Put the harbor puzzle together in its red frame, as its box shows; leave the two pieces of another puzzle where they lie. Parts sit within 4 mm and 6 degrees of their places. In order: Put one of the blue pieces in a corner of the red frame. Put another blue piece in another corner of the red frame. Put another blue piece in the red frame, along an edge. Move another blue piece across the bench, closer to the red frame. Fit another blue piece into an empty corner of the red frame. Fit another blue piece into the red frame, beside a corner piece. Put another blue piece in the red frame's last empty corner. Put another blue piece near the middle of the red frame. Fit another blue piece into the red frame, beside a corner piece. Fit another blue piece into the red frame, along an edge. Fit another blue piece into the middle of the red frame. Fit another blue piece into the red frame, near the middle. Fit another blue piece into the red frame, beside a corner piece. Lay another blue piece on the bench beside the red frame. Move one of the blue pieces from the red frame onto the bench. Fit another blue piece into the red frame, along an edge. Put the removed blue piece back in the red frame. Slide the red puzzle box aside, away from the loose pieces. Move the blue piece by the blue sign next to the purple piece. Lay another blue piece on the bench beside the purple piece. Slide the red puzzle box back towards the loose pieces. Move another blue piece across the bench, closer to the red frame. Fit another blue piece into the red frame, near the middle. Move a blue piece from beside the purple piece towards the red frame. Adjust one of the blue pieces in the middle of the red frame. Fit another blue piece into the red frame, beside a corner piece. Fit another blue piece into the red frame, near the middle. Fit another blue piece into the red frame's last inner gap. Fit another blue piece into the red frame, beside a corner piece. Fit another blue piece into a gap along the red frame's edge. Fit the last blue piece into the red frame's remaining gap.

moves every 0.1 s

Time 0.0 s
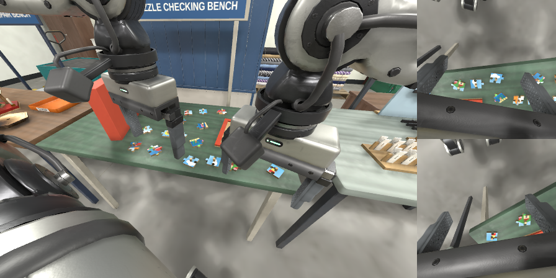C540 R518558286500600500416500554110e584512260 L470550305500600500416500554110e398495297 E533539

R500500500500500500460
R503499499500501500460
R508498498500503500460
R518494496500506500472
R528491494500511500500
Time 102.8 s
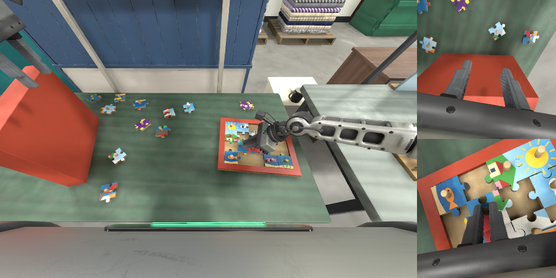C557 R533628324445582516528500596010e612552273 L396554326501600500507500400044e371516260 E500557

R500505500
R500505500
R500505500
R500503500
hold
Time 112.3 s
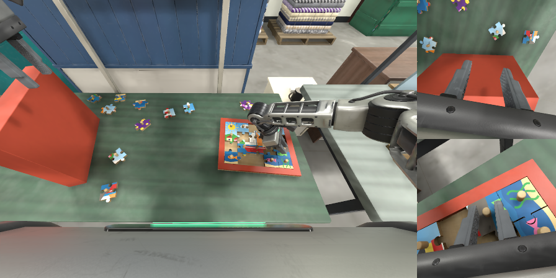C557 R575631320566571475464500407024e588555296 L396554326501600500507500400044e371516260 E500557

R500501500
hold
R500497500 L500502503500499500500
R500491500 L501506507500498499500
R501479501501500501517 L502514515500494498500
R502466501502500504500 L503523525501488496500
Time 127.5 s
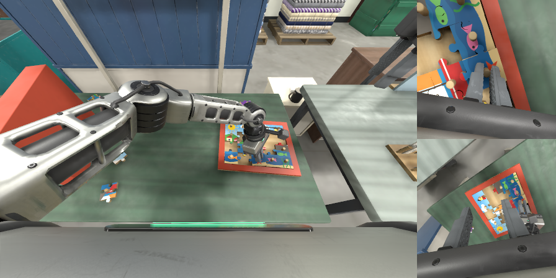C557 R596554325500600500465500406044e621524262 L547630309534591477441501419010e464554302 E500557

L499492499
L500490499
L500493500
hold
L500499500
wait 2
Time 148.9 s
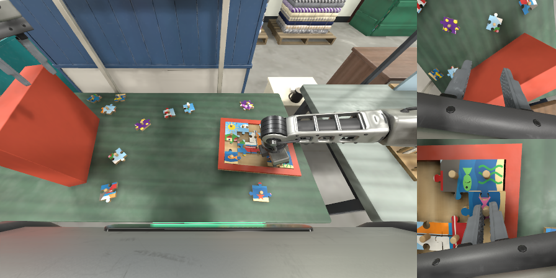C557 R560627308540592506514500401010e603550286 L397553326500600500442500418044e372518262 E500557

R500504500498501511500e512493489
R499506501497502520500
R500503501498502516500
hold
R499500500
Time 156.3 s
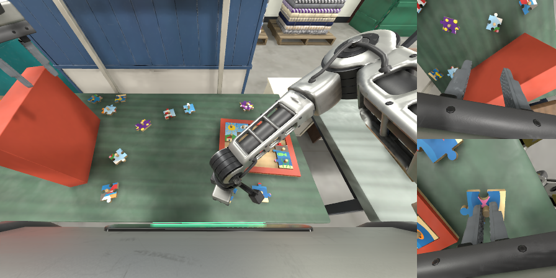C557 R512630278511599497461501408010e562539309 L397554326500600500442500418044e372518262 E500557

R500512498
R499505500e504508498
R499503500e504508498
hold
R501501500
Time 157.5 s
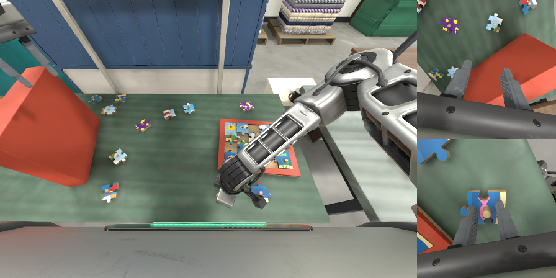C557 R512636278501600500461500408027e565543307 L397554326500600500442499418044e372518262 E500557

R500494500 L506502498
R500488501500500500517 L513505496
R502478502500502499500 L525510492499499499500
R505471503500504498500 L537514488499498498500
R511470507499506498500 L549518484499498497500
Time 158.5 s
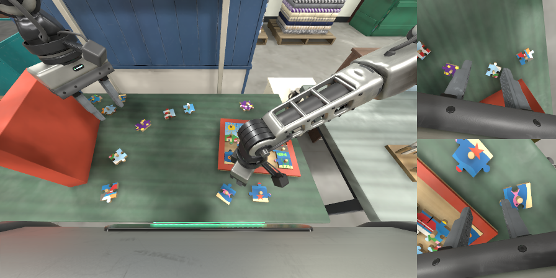C557 R528618289509599493438501422044e584526303 L438570313508600495447500415044e376517272 E500557

R549494536492525493500e541500476 L560522481497497495500
R549497536492526493500e536506477 L560522481497497494500
R550500536491526494500 L560524481497496494500
R550502536491525495500 L559526481497496494500
R549505536492523496500e514514489 L558528482497497494500e536507535
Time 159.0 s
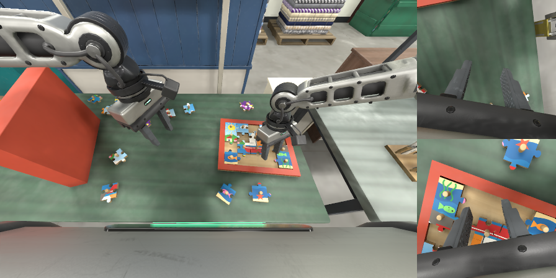C557 R554616308512595472409499458044e600527291 L469582302517598490453499412044e390519290 E500557

R547507535493520496500e508516494 L558529482498497494500
R542510530494516497500 L557530483498496494500
R533511525496512498500 L557531482498496494500
R520511516498507499500 L557531483498497494500
R510511508 L557531483498497494500
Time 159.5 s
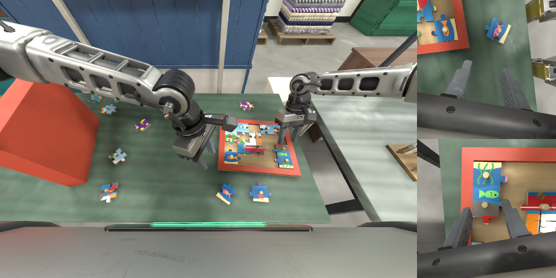C557 R573620322506591460401500484044e601533291 L499598292527595487458499409044e415527305 E500557

R503508503 L557531483499497495500
L557531483499497495500
R500500500500500500500 L557531483499497495500e554528503
L555531484499497496500e552527498
L548530486500498497500
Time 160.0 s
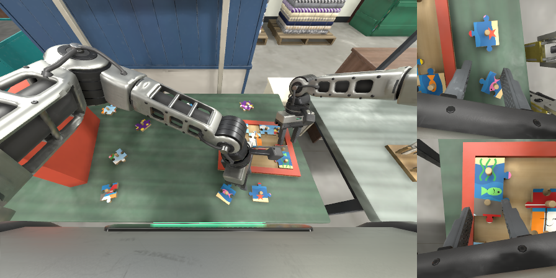C557 R574623323506591460401500484044e600535291 L529614282535592485463499407044e443543309 E500557

L539528489500499497500
L525522494
L512516499501499499500
L504509501
hold
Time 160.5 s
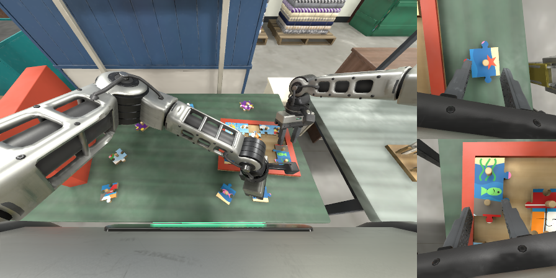C557 R574623323506591460401500484044e600534291 L540624279538592486464500407044e454551306 E500557

hold
hold
R500504499500500500489
R500509497
R500516495
R500519494
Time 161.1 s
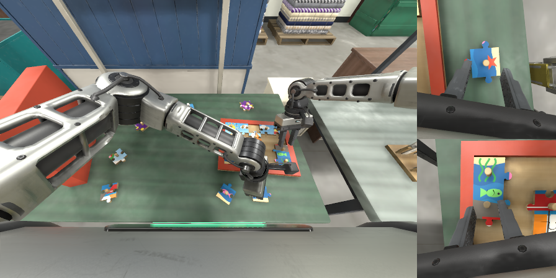C557 R574626322506591460401500484033e600536291 L540625279538592486464500407044e454552306 E500557

R501517494
R501512496
R500506498
hold
hold
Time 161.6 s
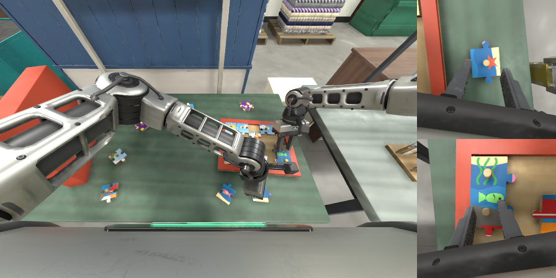C557 R574632320506591460401500485033e600539291 L540625279538592486464501407044e454551306 E500557

R500500500500500500489
hold
hold
hold
R500500500500500500478
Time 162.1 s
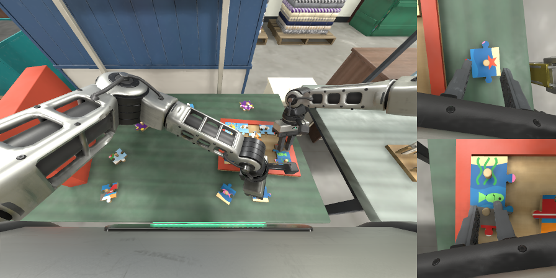C557 R574632320506591460401500485011e600539291 L540625279538592486464500407044e454551306 E500557

hold
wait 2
R500498500
R500495500
R500490501
R500484501
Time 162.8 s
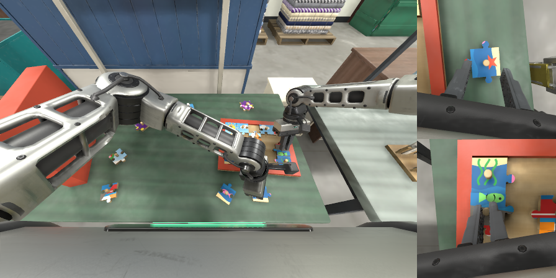C557 R574630320506591460401500484010e600538291 L540625279538592486464500407044e454551306 E500557

R500479500
R500478499
R500481500
R500487500
R500493500
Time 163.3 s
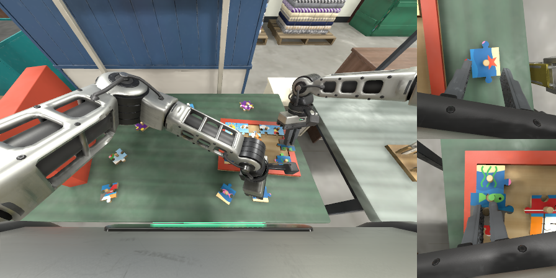C557 R574620320506592460401500484010e603533289 L540625279538592486464500407044e454552306 E500557

hold
hold
hold
R499501499
R499503498
R499512498
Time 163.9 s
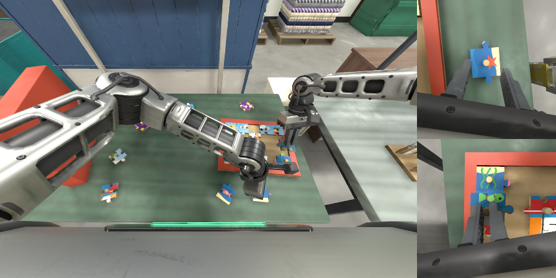C557 R574620320506591460401500485010e603533289 L540625279538592486464501407044e454552306 E500557

R499521499
R500521500500500499500
R500516500e493505506
R500509500
hold
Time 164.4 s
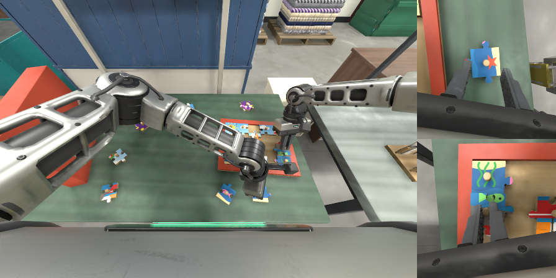C557 R574629320507591460401501485010e601537291 L540625279538592486464501407044e454552306 E500557

hold
hold
R501501500
R502502500
R502503499
R501504500
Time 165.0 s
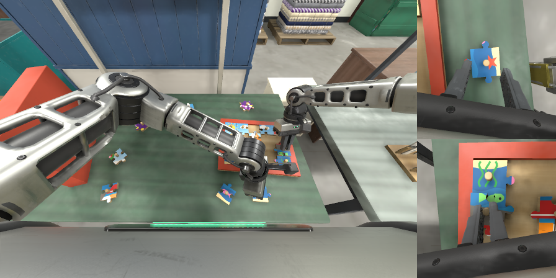C557 R574630319507591460401501485010e601537291 L540625279538592486464500407044e454552306 E500557

R500505500
R499506500
R499508499
R500508498
R500508498
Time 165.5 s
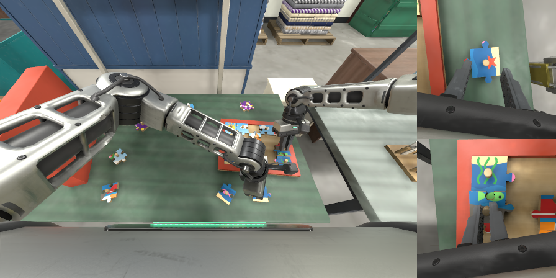C557 R574631320507591460401500485010e600538292 L540625279538592486464501407044e454552306 E500557

R500507498
hold
R500505498500499500500
hold
R500504498
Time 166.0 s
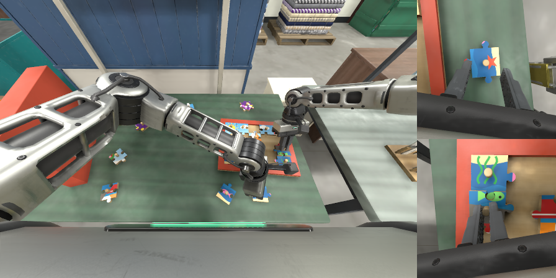C557 R574631320507591460401501484010e600539292 L540625279538592486464501407044e454552306 E500557

R500500498
R500495498
R500491499
R500490500
R500493500
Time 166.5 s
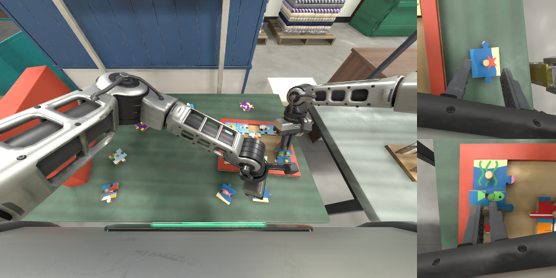C557 R574628319507591460401501484010e601537291 L540625279538592486464500407044e454552306 E500557

hold
hold
hold
R500503501512500502500
R500505501522500504500
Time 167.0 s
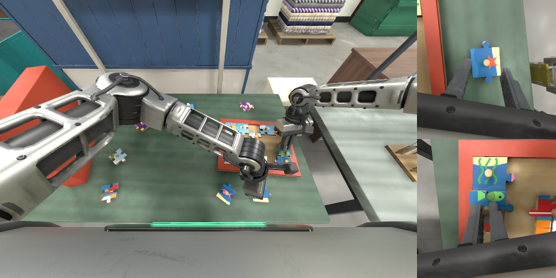C557 R574629320506595470401501484010e603536288 L540625279538592486464500407044e454552306 E500557

R500503500517501504500
R499501501507501502500
hold
R500500500
hold
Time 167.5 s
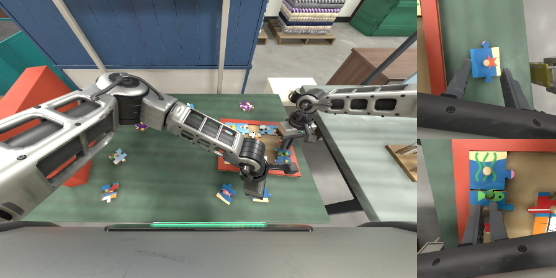C557 R574629320503598481401500485010e609534283 L540625279538592486464500407044e454552306 E500557

R501502500500499500500
R500504501
R500505500
R500504500
R500504500
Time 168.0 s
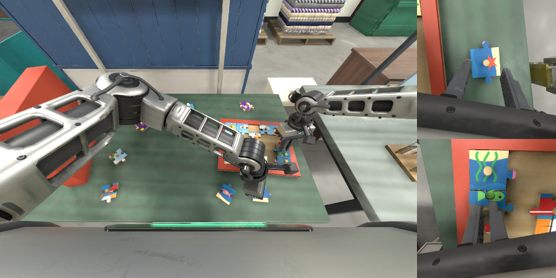C557 R574631320503598481401500484010e608535283 L540625279538592486464500407044e454552306 E500557

R500505500
R500506500
R500506500
hold
hold
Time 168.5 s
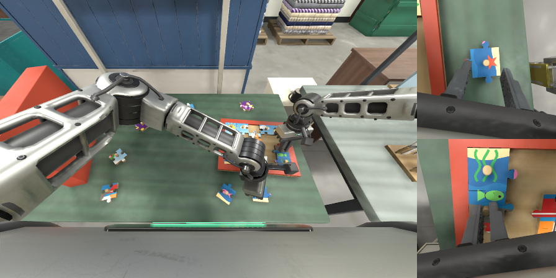C557 R574633320503598481401500484010e608537284 L540625279538592486464501407044e454552306 E500557

hold
L502504500500500500489
L503509499
L505517497
L507521497499500499500
L506518498
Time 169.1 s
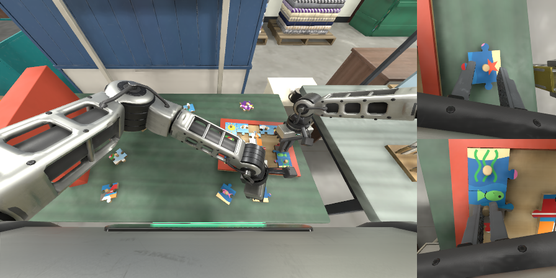C557 R574633320503598481401500484010e608536284 L542631278538591485464500407033e456556304 E500557

L503512499500500500489
L502506499
R500501500500500500517 L501502500500500500478
hold
hold
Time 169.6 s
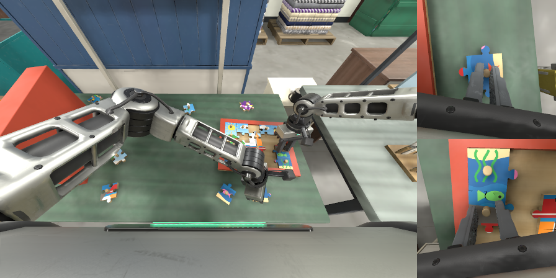C557 R574633320503598481401500484027e608537284 L543634278538591485464500407010e457558303 E500557

hold
R500499500 L500499500
R500493500 L500494500
R500485500500500500517 L500486501
R502472501500503500500 L500476503
R505460501501506500500 L500470507
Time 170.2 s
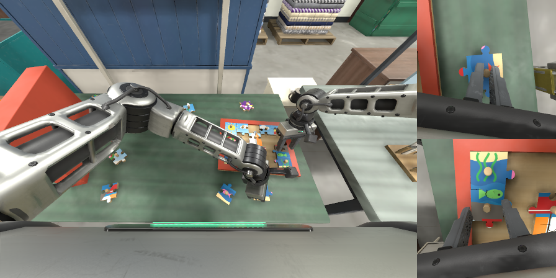C557 R575627320503598481401500485044e609534282 L543629278538591485464500407010e457555304 E500557

R509448502503512500500e516477478 L502472515e497490504
R514441503504517500500e518476473 L503479524e497485505
R518438504505521500500e517480470 L504488535500501500500
R520438505505523500500 L505494543
R521438505505524499500 L505501548
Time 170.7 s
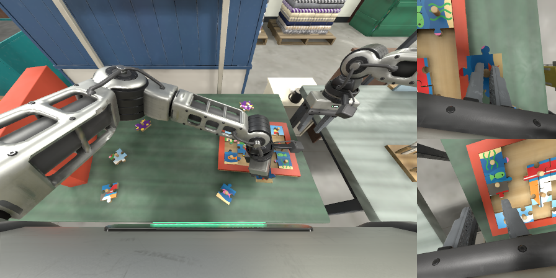C557 R582596322498599489401500517044e618523268 L545619293538591485463500407010e455549306 E500557

R521438505505524498500 L506505548
R521438505505523498500 L505514536
R521439505504521498500 L503520523
R519446504503516498500e500487494 L501521510
R516455504502512498500 L500516504
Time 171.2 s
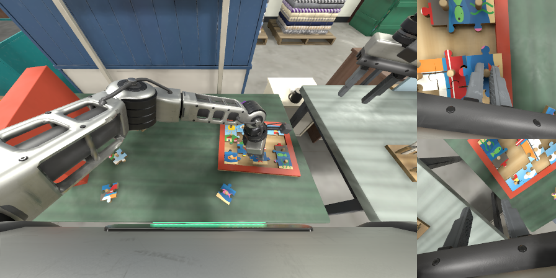C557 R593564324499600499415499553044e621518259 L547626309538591485463500407010e459554304 E500557

R511468503501507499500 L500509501
R506481502500503499500 L500504500
R503491501
hold
hold
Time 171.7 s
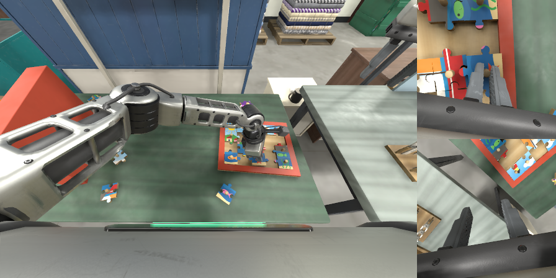C557 R596554325500600500419500558044e620515259 L547629309538591485463500407010e459556303 E500557

hold
L501500499500501500500
hold
L501501499500501500500
L501502500
L500503500
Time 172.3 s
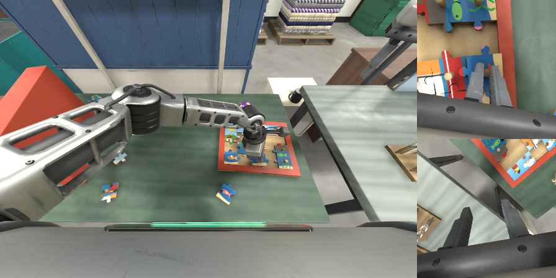C557 R596554325500600500419500558044e621515259 L547629309538591484462500408010e460556303 E500557

L500504500
L500505500
L500505500
L500505500
L500505500
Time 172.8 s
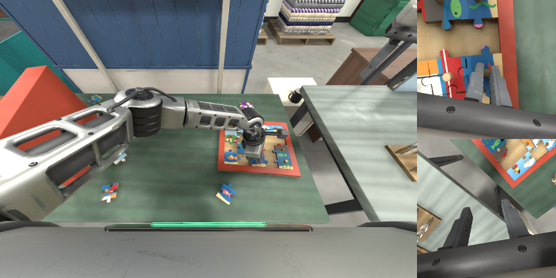C557 R596554325500600500419500558044e621515259 L547632309538591485462500407010e460558302 E500557

L500504500
hold
hold
L500501500500500500517
hold
hold
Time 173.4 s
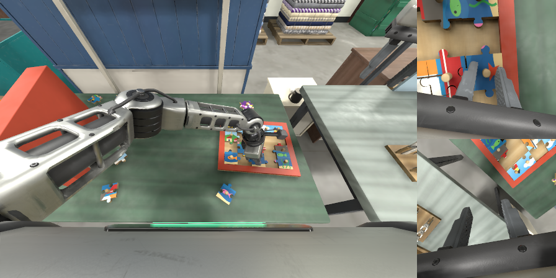C557 R596554325500600500419500558044e621515259 L547633309538591484462500407027e461558302 E500557

hold
R497502498 L500496500
R493504496500501500500 L500490500
R486509492499502501500 L497481501500500500517
R476516487498503502500 L493472501500500501500
R466523481497504502500 L484467502
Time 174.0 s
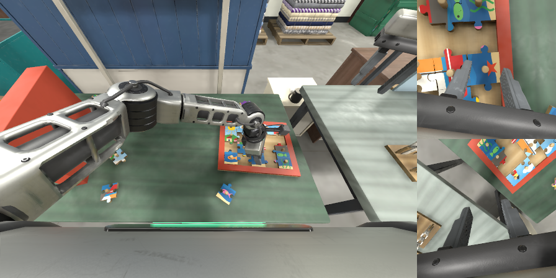C557 R592557323499600499420500560044e621517258 L547627309538591485462500407044e458554304 E500557

R458527476497506503500 L473467503501500502500
R453530473496507504500 L461469504501500503500
R452531472495508505500e499501504 L451470505501500503500
R452532473494509505500 L444471506501500504500
R452532473495510506500 L441471507501500504500
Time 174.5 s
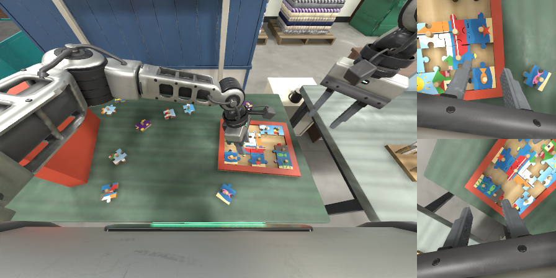C557 R566574308491599491429500570044e621518261 L525608312533593487462501407044e437541309 E500557

R453534473495510507500 L441470506501500505500
R454536474495511507500 L441470506501500505500
R456538476495511507500 L441470506501501506500e453474487
R457540476495510507500e488507525 L440471507502501506500e454475482
R457540476496509507500 L441471507502500506500e456478479
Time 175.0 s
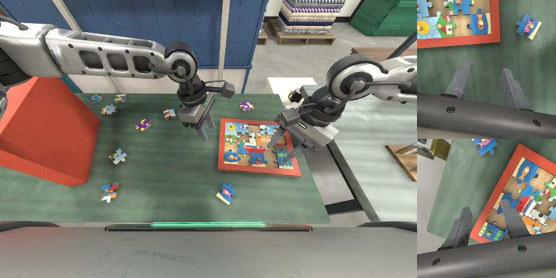C557 R542594294478596485444500583044e616522271 L493592315525596490462501407044e410527304 E500557

R457540477497509506500 L441471507502500506500e459480476
R457541477497509506500 L440472507501500506500
R458541477497508506500 L439473507501501506500
R462539480498507505500 L438475507502501506500
R469536484499505504500 L437477507502500506500
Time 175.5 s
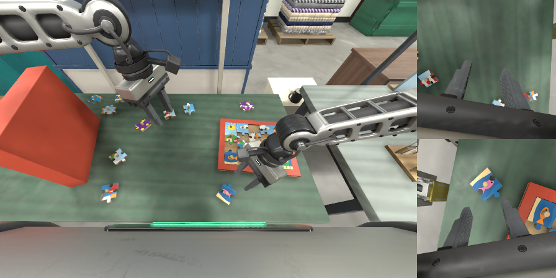C557 R522613283467593483456501590044e604534288 L465579318516598494462500408044e389520289 E500557

R478529489500503503500 L436479507502500506500
R488521495 L437479508501500506500
R495512499501501501500 L437478508501500505500e479496468
R499505500 L437478507501500505500
L437478507502500505500
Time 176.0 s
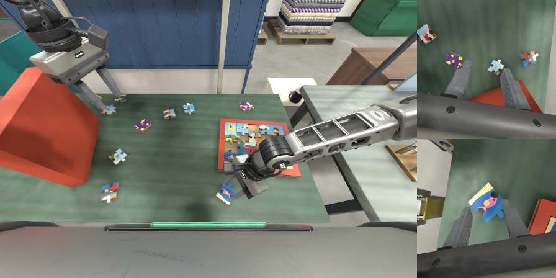C557 R514625278462591484460499592044e599543291 L428566322506600498462500407044e376519271 E500557

L437479508502500504500
L441480507501500504500
L448482506
L460486505500500503500
L474492503
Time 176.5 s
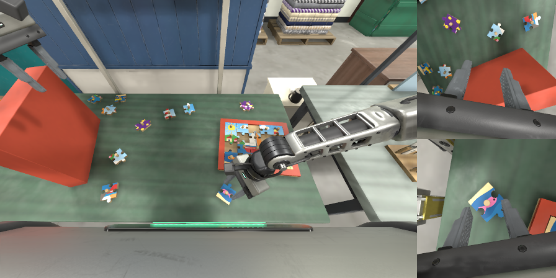C557 R514625278462591484460499592044e599543291 L402556325502600500462500407044e371520262 E500557

L486496502
L495498501
hold
hold
R499504500500500500489 L500500500
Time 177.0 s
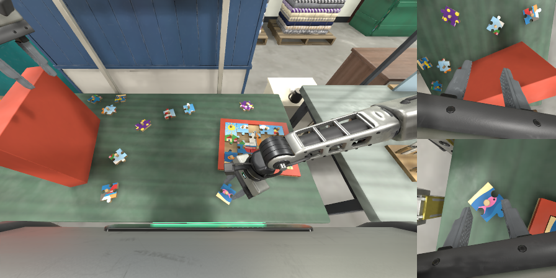C557 R514625279462591484460499592044e599543291 L396555326500600500462500407044e371520262 E500557

R497510499
R496517497
R495521497499500500500e488513505
R495518498
R496512499500500500489
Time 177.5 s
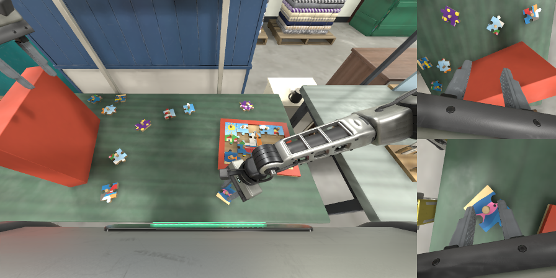C557 R512633278462591483460500591033e595548293 L396555326500600500462500407044e371520261 E500557

R499506499
R500502500500500500478
hold
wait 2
R500499500
R500494500
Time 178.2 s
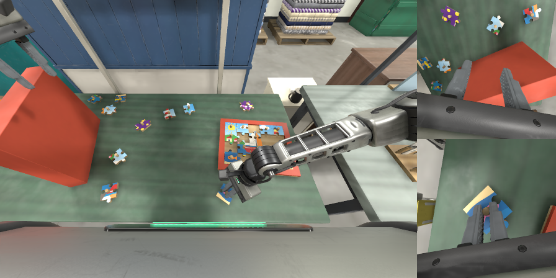C557 R511634277463591483460500591010e595549293 L396555326500600500462500407044e371520261 E500557

R500487500
R502477501500499500500
R505470503500497500500
R513469509500494500500
R521474514500492499500
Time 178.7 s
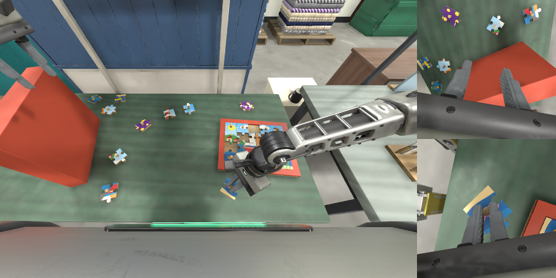C557 R515621280464591481454500589010e599540292 L396555326500600500462500407044e371520262 E500557

R529482518500491500500
R535489522500489500500
R544494528500486500500
R550497533500483500500
R552501534499482500500
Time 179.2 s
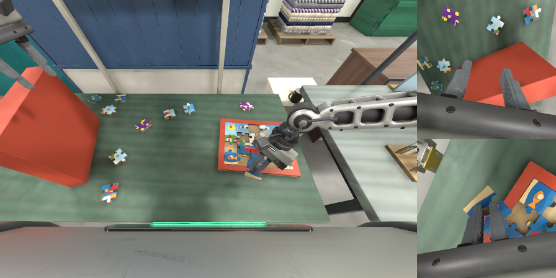C557 R537616294469591473434500575010e610531281 L396555326500600500462500407044e371520262 E500557

R551504533500483500500e506498492
R546508529500486500500
R539513525500489499500
R527519518500492499500
R517524511501495500500
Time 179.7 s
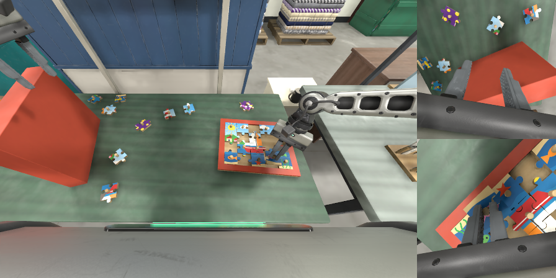C557 R557623307475591467420500561010e611533280 L396555326500600500462500407044e371520261 E500557

R508522505501498500500
R502516501
R500508500
R500503500
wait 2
R500501499
